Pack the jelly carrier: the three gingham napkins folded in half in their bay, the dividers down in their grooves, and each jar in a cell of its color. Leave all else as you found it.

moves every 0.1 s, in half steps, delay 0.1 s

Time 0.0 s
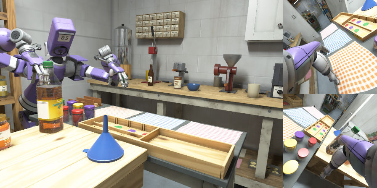C511 R381535474500600500584500445096t515488623i521606624m504606625r487607622e287497499 L458546551500600500417500555096t515512623i521394624m504394625r487393622e446545623

hold
B500501500
B501503500
B501506500
B502509500
B503513500
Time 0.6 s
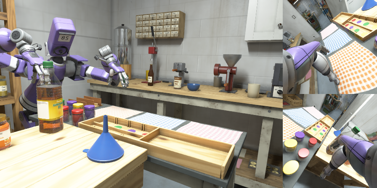C511 R382535475500600500584500445096t515488623i521606624m504606625r487607622e288497500 L460546552500600500417500555096t515512623i521394624m504394625r487393622e447545625

B504516500
B504519500
B505521500
B505524500
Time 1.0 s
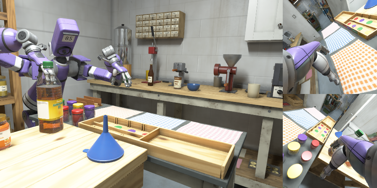C511 R387535480500600500584500445096t515488623i521606624m504606625r487607622e294497506 L465546557500600500417500555096t515512623i521394624m504394625r487393622e453545630

B506527500
B506530500
B507531500
B508533500
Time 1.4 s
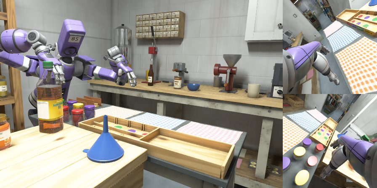C511 R395535489500600500584500445096t515488623i521606624m504606625r487607622e302497514 L473546565500600500417500555096t515512623i521394624m504394625r487393622e461545638

B508535499
B508537499
B509539500
B509540500
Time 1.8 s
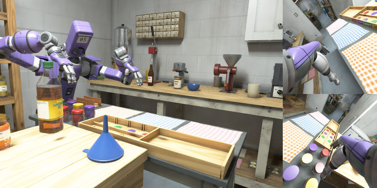C511 R406535499500600500583500445096t515488623i521606624m504606625r487607622e313497525 L483546575500600500417500555096t515512623i521394624m504394625r487393622e473545649

B509540500
B509541500
B509542500
B509542500
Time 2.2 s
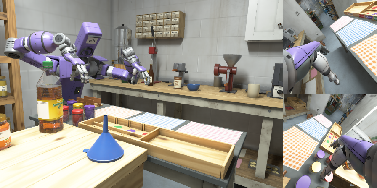C511 R418535511500600500584500445096t515488623i521606624m504606625r487607622e326497537 L496546588500600500417500555096t515512623i521394624m504394625r487393622e485545661

B509542500
B509542500
B509541500
B509540500
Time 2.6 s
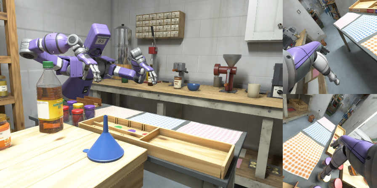C511 R431535523500600500583500445096t515488623i521606624m504606625r487607622e338497549 L509546600500600500417500555096t515512623i521394624m504394625r487393622e498545673

B509539500
B509538499
B508536499
B508534500
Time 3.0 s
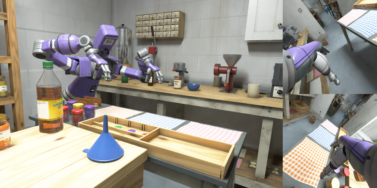C511 R443535534500600500583500445096t515488623i521606624m504606625r487607622e350497560 L521546611500600500417500556096t515512623i521394624m504394625r487393622e509545684

B507533500
B507531500
B506528500
B506526500
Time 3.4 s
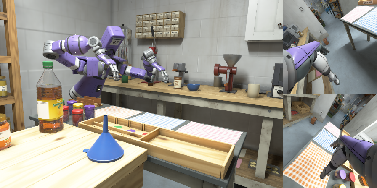C511 R453535544500600500583500445096t515488623i521606624m504606625r487607622e359497569 L530546621500600500417500555096t515512623i521394624m504394625r487393622e519545693

B505524500
B505520500
B504517500
B503514500
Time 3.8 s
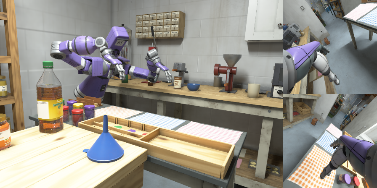C511 R460535551500600500583500445096t515488623i521606624m504606625r487607622e366497576 L537546627500600500417500555096t515512623i521394624m504394625r487393622e525545700

B502512500
B502508500
B501505500
B501502500
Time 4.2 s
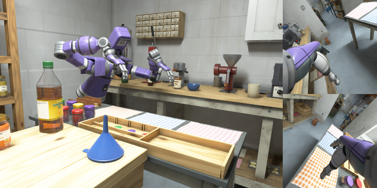C511 R463535554500600500583500445096t515488623i521606624m504606625r487607622e369497578 L540546630500600500417500555096t515512623i521394624m504394625r487393622e528545702

B504501500
B511500500
B519500500
B528500500
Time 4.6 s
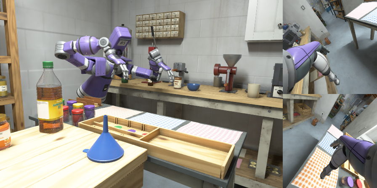C511 R465535553500600500583500445096t515488623i521606624m504606625r487607622e372497576 L542546629500600500417500556096t515512623i521394624m504394625r487393622e531545700

B535500500
B541500500
B548500500
B553500501
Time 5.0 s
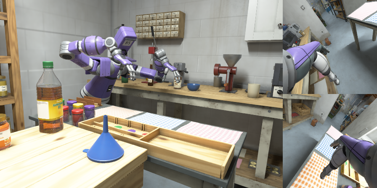C511 R477535544500600500583500445096t515488623i521606624m504606625r487607622e386497567 L555546621500600500417500555096t515512623i521394624m504394625r487393622e545545691

B559500501
B565500501
B569500500
B572500500
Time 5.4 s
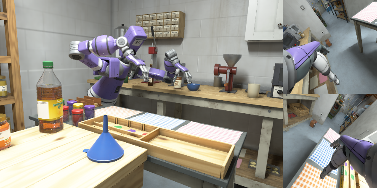C511 R498535531500600500584500445096t515488623i521606624m504606625r487607622e407497553 L576546607500600500417500555096t515512623i521394624m504394625r487393622e567545677

B572500500
B575500501
B575500501
B577500500
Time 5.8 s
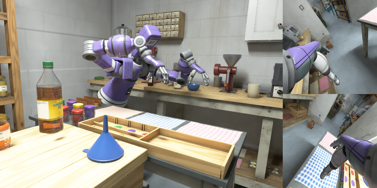C511 R524535514500600500584500445096t515488623i521606624m504606625r487607622e433497536 L601546591500600500417500555096t515512623i521394624m504394625r487393622e592545660

B575500500
B574500500
B572500501
B567500501
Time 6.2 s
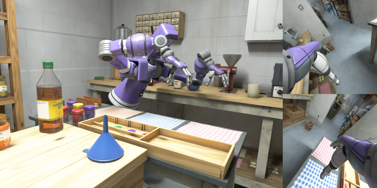C511 R550535497500600500584500445096t515488623i521606624m504606625r487607622e459497519 L627546574500600500417500555096t515512623i521394624m504394625r487393622e618545643

B562500501
B558500500
B554500500
B547500500
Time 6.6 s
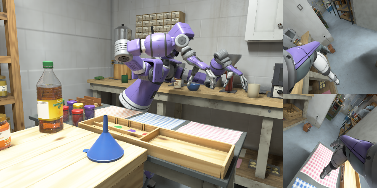C511 R572535483500600500584500445096t515488623i521606624m504606625r487607622e479497506 L649546560500600500417500555096t515512623i521394624m504394625r487393622e638545630

B542500500
B535500500
B527500500
B519500500
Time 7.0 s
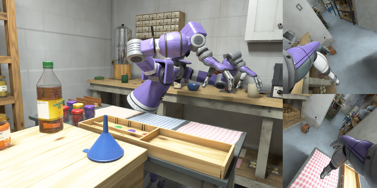C511 R586535474500600500584500445096t515488623i521606624m504606625r487607622e492497497 L663546551500600500416500555096t515512623i521394624m504394625r487393622e651545622

B511500500
B505500500
B502501496
B502502489
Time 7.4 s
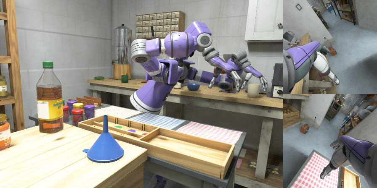C511 R589535471500600500584500445096t515488623i521606624m504606625r487607622e494497496 L666546549500600500417500555096t515512623i521394624m504394625r487393622e653545620

B503503482
B505504475
B506506467
B507507460
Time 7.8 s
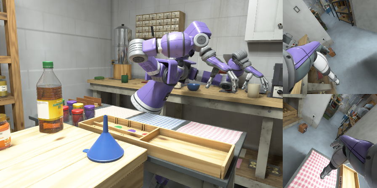C511 R583535469500600500580500441096t515488623i521606624m504606625r487607622e489497499 L664546542500600500420500560096t515512623i521394624m504394625r487393622e656545613

B508507454
B510508449
B511509443
B511510438
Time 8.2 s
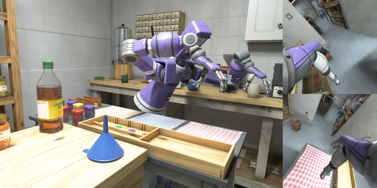C511 R567535464500600500572500430096t515488623i521606624m504606625r487607622e478497508 L658546525500600500429500570096t515512623i521394624m504394625r487393622e660545596

B512511431
B513511428
B514512425
B515513419
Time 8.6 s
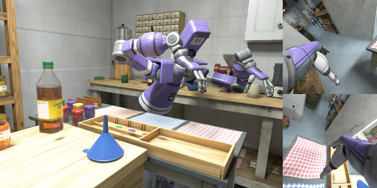C511 R545535462500600500557500418096t515488623i521606624m504606625r487607622e465497522 L646546504500600500444500583096t515512623i521394624m504394625r487393622e661545572

B516513415
B516513413
B516513413
B517514411
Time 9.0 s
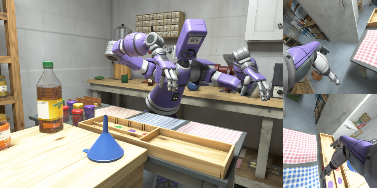C511 R517535464500600500535500406096t515488623i521606624m504606625r487607622e454497542 L625546481500600500465500594096t515512623i521394624m504394625r487393622e656545543

B517514411
B516514411
B516514411
B516514412
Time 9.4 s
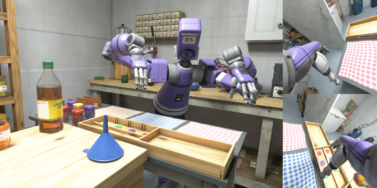C511 R489535474500600500510500401096t515488623i521606624m504606625r487607622e448497566 L598546463500600500490500599096t515512623i521394624m504394625r487393622e643545515

B516513413
B516513417
B516513418
B514512422
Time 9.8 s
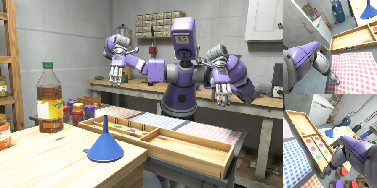C511 R465535490500600500486500401096t515488623i521606624m504606625r487607622e448497588 L568546453500600500515500599096t515512623i521394624m504394625r487393622e625545492

B513511424
B512511431
B512511435
B511510441
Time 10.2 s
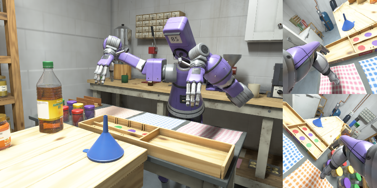C511 R449535508500600500465500406096t515488623i521606624m504606625r487607622e452497608 L541546450500600500535500594096t515512623i521394624m504394625r487393622e606545477

B510509445
B509507452
B508506459
B506505466
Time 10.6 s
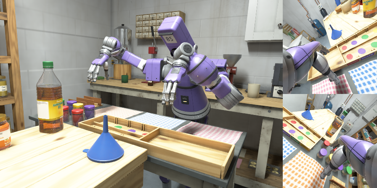C511 R439535523500600500452500413096t515488623i521606624m504606625r487607622e457497620 L522546452500600500549500587096t515512623i521394624m504394625r487393622e591545469

B505505471
B504504478
B502503485
hold
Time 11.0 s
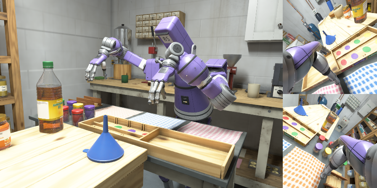C511 R436535531500600500445500416096t515488623i521606624m504606625r487607622e460497626 L512546453500600500555500583096t515512623i521394624m504394625r487393622e584545466

hold
hold
hold
hold
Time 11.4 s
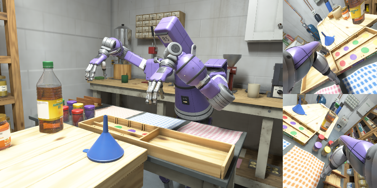C511 R435535532500600500444500417096t515488623i521606624m504606625r487607622e460497626 L512546454500600500556500583096t515512623i521394624m504394625r487393622e584545466

L500502500
R500502500e498496500 Le502498502
Re498490502 Le506494503
Re498484502 Le509490505
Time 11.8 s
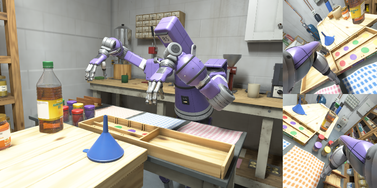C511 R435535532500600500445500417096t515488623i521606624m504606625r487607622e460496626 L512546454500600500556500583096t515512623i521394624m504394625r487393622e584544466

Re498482502 Le511490505
R500502500e498478502 L500502500e513488507
Re496476502 Le515484508
Re496472502 Le515482508
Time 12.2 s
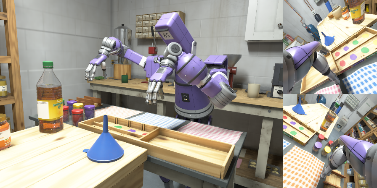C511 R435535532500600500444500417096t515488623i521606624m504606625r487607622e460492627 L512546454500600500556500583096t515512623i521394624m504394625r487393622e586542468

Re496470502 Le517482508
Re498468502 Le515480510
Re498468500 Le515480510
Re498468500 Le515480510
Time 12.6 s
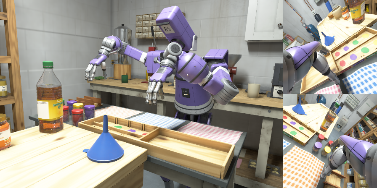C511 R435535532500600500444500417096t515488623i521606624m504606625r487607622e459485627 L512546454500600500556500583096t515512623i521394624m504394625r487393622e590538469

R500500500e498470500 Le513480509
Re498474500 L500498500e511482509
R500498500e500478500 Le509486507
Re500484500
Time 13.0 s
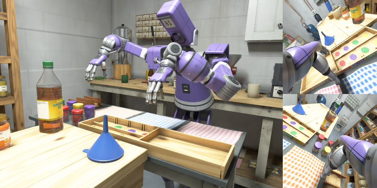C511 R435535532500600500444500417096t515488623i521606624m504606625r487607622e459479626 L512546454500600500556500583096t515512623i521394624m504394625r487393622e592534471

hold
hold
hold
L500496500
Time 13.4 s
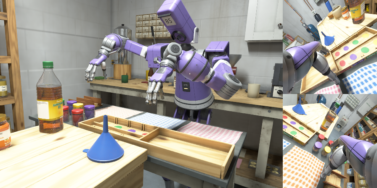C511 R435535532500600500444500417096t515488623i521606624m504606625r487607622e459479626 L512547454500600500556500583096t515512623i521394624m504394625r487393622e592533471

R498500504
R495502513e503500510
R490504521500502502500e506500515
R487508526e508502519
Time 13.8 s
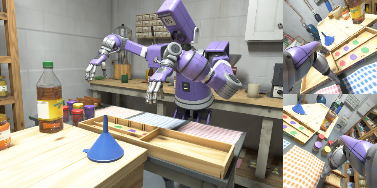C511 R435535533500600500444500417096t515488623i521606624m504606625r487607622e459479628 L512546454500600500556500583096t515512623i521394624m504394625r487393622e592533472

R488514532502502502500e509512523
R488516536e509516527
R490520539502500502500e512516533
R494526537e512518533
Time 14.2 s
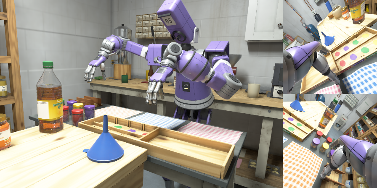C511 R432538540499600501443500418096t515488623i521606624m504606625r487607622e461482634 L512546454500600500556500583096t515512623i521394624m504394625r487393622e592533472

R498530534e509526529
R501532528500496500500e507532525
R506534521500494500500e507532523
R510534515500494498500e504532518
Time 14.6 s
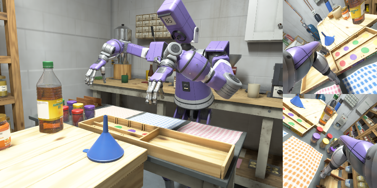C511 R431544546498600501445499417096t515488623i521606624m504606625r487607622e463487640 L512546454500600500556500583096t515512623i521394624m504394625r487393622e592533472

R515532510500494498500e501534512
R515526504500492498500e501526512
R516524500500492498500e498526504
R514522498500492498500e498522502
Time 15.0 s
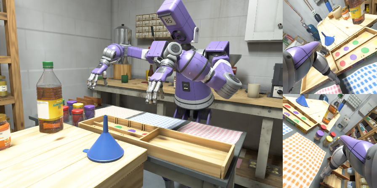C511 R434551548500600500449500414096t515488623i521606624m504606625r487607622e463493642 L512546454500600500556500583096t515512623i521394624m504394625r487393622e592533472

R512516497500494500500e498516500
R508510499500496500500e500510502
R506504499
hold
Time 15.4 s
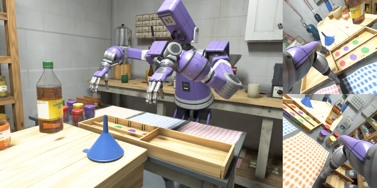C511 R437554548500600500453500412096t515488623i521606624m504606625r487607622e463496642 L512546454500600500556500583096t515512623i521394624m504394625r487393622e592533471

hold
hold
Rt500502501i500498501m500498500r500498500 L489500523t500498501i500502501m500502500r500502500
R500500502t500507501i500493501m500492500r500492500 L476502551t500493501i500507501m500508500r500508500
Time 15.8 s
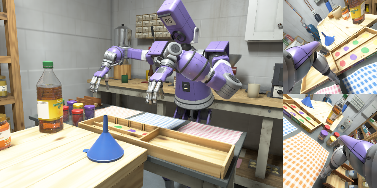C511 R437554548500600500453500412096t515488623i521606624m504606625r487607622e463496642 L512546454500600500556500583096t515512623i521394624m504394625r487393622e592533472

R498502502t500511501i500489501m500488500r500488500 L461502579500502500500t500489501i500511501m500512500r500512500
R498504504t500512501i500487500m500488500r500488500 L452504594t500488500i500513500m500512500r500512500
R500504502t500512500i500489500m500488500r500488500 L449506600500502500500t500488500i500511500m500512500r500512500
R502504502t500512500i500488500m500488500r500488500 L451508596500502500500t500488500i500512500m500512500r500512500e440492523
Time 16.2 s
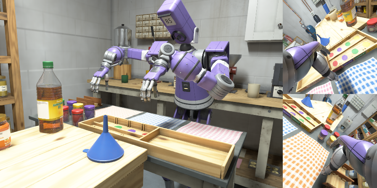C511 R437554548500600500452500412078t515500625i521592625m504594625r488594622e464495643 L503547471500600500557500582077t515500624i521408625m504406625r488406622e580535476

R502506502t500511500i500489500m500488500r500488500 L454510592t500488500i500511500m500512500r500512500e449468512
R500506502t500505500i500496500m500499500r500494500 L455512586500502500500t500488500i500506500m500502500r500506500e454454505
R500508502t501520498i500489499m500495499r500496500 L457516583t500499500i500501500m500501500r500501500e453454507
R500510502t500502500i500498500m500497500 L460516577502502500500t500499500i500502500m500501500r500502500e453458513
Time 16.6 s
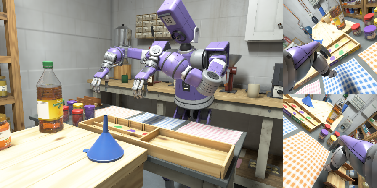C511 R437555549500600500453500412057t515511625i521582625m504584625r488582622e464495643 L493549489500600499558501582053t515486624i521419625m504417625r488418622e569528478

R500512502t500511499i500492499m500494499 L462516575502504500500t501484498i500511499m500508499r500502500e453460515
R500512502t499493500i500503500m500499500 L466518568t500499500i500502500m500502500e456460517
R500512500 L469520562t500494500i500503500m500503500e460460519
R500512500 L470518556500502502500t499508501i500495501m500499501e464460520
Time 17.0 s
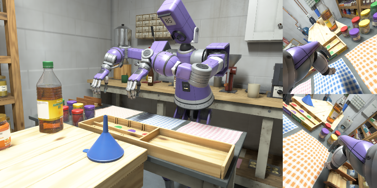C511 R437558549500600500453500412045t515518624i521577625m504579625r488580622e464495643 L486553504500600500559500581042t516479624i521424625m504421625r488420622e560519482

R500514500 L473520549i500497500e468468520
R502516502 L477524543500502500500t500505500m500499500e468474522
R500516500 L480524537500502500500e472480521
R500518500 L482526532e478494521
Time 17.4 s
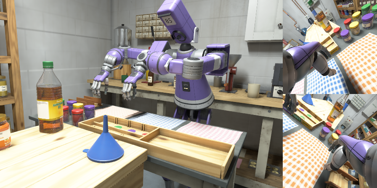C511 R437561549500600500453500412051t514514624i521579625m504580625r488580622e463496642 L480558514500600500560500580050t515485625i521421625m504420626r488420622e553514486

R500526500 L482532532502502500500e480510522
R500532500 L483538528502502500500e482520522
R500538500 L485544526e486524520
R500544500 L489550523
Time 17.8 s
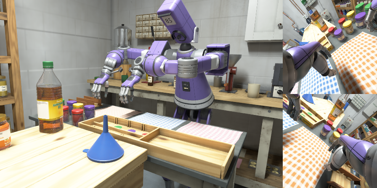C511 R437566549500600500453500412051t514514624i521579625m504580625r488580622e462497641 L477565520500600500561500579051t515486624i521420625m504420625r488420622e549517491

R500548500 L490554517500502500500e494542519
R500548500 L491554513e498552520
R500540500 L495546509e502548516
R500530500 L497532506e503536512
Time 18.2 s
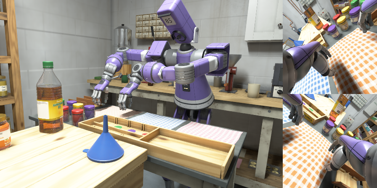C511 R437576549500600500452500412051t514514624i521579625m504580625r488580622e461501639 L475576523501600500562499579051t515486624i521420625m504420625r488420622e549526495

L498516502
R500504500
hold
hold
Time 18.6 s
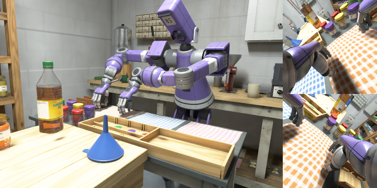C511 R437579549500600500452500412051t514514624i521579625m504580625r488580622e460501639 L474579524500600500562500579051t515486624i521420625m504420625r488420622e549528496

R500504500 L500504500
R500508500 L500510500
R500514500 L502516500
R502516500 L502518500e506520503
R502520500 L502518498e509528505
